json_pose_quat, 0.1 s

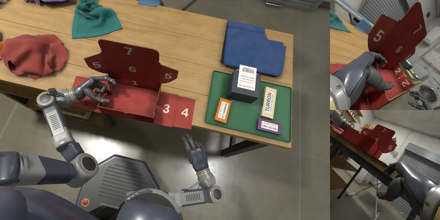R 340 -301 723, 67 45 -59, 49 32 81, 59, tips 15 10 124, 23 84 125, 6 84 125, -10 40 66, -22 39 59. L 445 59 862, -3 -99 -17, -99 5 -9, 62, tips 17 -9 124, 24 -85 125, 7 -86 126, -10 -41 65, -21 -40 58. Base. Camera 165 -201 1610, 33 3 -95, 23 -97 5
{"right": {"position": [0.340, -0.301, 0.723], "rotation": [0.213, 0.421, 0.785, 0.400], "gripper": 0.059, "thumb": [0.015, 0.010, 0.124], "index": [0.023, 0.084, 0.125], "middle": [0.006, 0.084, 0.125], "ring": [-0.010, 0.040, 0.066], "little": [-0.022, 0.039, 0.059]}, "left": {"position": [0.445, 0.059, 0.862], "rotation": [0.442, 0.507, -0.572, 0.470], "gripper": 0.062, "thumb": [0.017, -0.009, 0.124], "index": [0.024, -0.085, 0.125], "middle": [0.007, -0.086, 0.126], "ring": [-0.010, -0.041, 0.065], "little": [-0.021, -0.040, 0.058]}, "base": [0.000, 0.000, 0.000]}

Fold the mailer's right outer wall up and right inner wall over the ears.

{"right": {"position": [0.350, -0.297, 0.719], "rotation": [0.209, 0.420, 0.787, 0.400], "gripper": 0.060, "ring": [-0.010, 0.040, 0.065], "little": [-0.021, 0.039, 0.059]}, "left": {"position": [0.445, 0.059, 0.860], "rotation": [0.444, 0.506, -0.572, 0.469], "gripper": 0.068, "thumb": [0.015, -0.005, 0.124], "index": [0.024, -0.089, 0.125], "middle": [0.007, -0.090, 0.126], "ring": [-0.010, -0.040, 0.066], "little": [-0.021, -0.040, 0.059]}}
